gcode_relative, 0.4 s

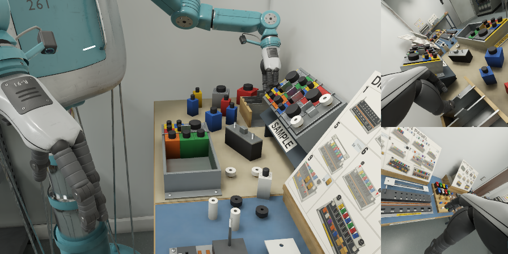R 508 -253 272, 0 0 -100, 100 0 0, 96, tips 15 -12 123, 21 106 124, 4 106 125. L 347 562 114, 0 -1 -100, -71 71 0, 14, tips 16 -27 124, 16 -67 126, 7 -44 74. Base. Camera 814 -390 512, -57 68 -46, 77 64 -1

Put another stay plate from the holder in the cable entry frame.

T2 G91 G1 X-0.5 Y1.7 Z-0.9 A0.0 B0.3 C0.6 S13.3
